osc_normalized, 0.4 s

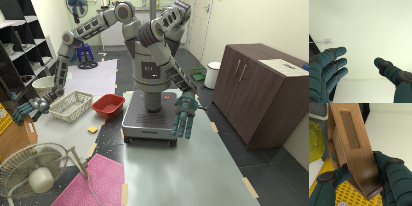R 493 -983 446, 74 -56 -37, 37 -11 92, 6, tips 0 -17 231, 37 15 235, 0 17 235, -37 18 236. L 745 205 747, 98 -21 1, 0 1 100, 84, tips 0 57 232, 37 -55 235, 0 -55 235, -37 -55 235. Camera 1314 109 1287, -81 -6 -59, -8 100 1

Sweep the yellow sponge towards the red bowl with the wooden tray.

[-0.014, 0.014, -0.162, 0.067, 0.109, -0.011, 1.00, 0.000, 0.000, 0.000, 0.000, 0.000, 0.000, 0.000, 0.000, 0.000, 0.000, 0.000, 0.000, -0.001, 0.005, 0.000, 0.000, 0.000, 0.001, 0.16, 0.000, 0.000, 0.000, 0.000, 0.000, 0.000, 0.000, 0.000, 0.000, 0.000, 0.000, 0.000]
